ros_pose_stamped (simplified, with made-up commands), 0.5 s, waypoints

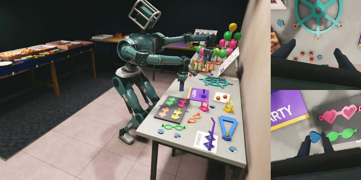R 513 -139 793, 0 1 -100, 24 -97 -1, 31. L 501 360 883, 0 0 -100, 0 -100 0, 110. Base. Camera 1036 -1296 1349, -58 70 -42, 77 64 1
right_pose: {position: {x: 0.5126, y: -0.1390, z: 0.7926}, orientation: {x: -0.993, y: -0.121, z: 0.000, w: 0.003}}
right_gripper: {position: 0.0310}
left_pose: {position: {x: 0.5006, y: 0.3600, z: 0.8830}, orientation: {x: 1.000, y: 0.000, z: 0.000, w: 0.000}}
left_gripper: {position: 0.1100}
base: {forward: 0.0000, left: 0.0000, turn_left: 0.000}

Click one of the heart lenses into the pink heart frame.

right_pose: {position: {x: 0.5321, y: -0.1604, z: 0.7862}, orientation: {x: -0.952, y: 0.306, z: -0.001, w: 0.003}}
right_gripper: {position: 0.0001}
left_pose: {position: {x: 0.5006, y: 0.3599, z: 0.8826}, orientation: {x: 1.000, y: 0.000, z: 0.000, w: 0.000}}
base: {forward: -0.0003, left: 0.0002, turn_left: 0.000}
